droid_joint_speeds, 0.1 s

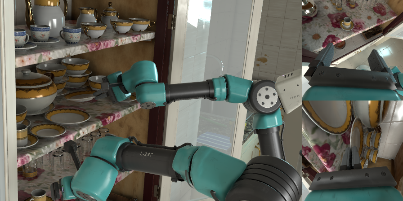R joints -30 17 92 -64 35 146, 680 -100 1393, 86 8 -50, 50 5 87, 4. L joints -6 -7 112 24 32 126, 494 274 1258, 67 -50 -54, -59 -80 1, 94. Camera -114 1073 1815, 43 -85 -29, -88 -47 7

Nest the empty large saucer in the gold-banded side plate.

[-0.20, 0.06, 0.11, -0.28, -0.15, 0.27, 1.00, 0.00, 0.00, 0.00, -0.01, 0.00, 0.01, 0.00]
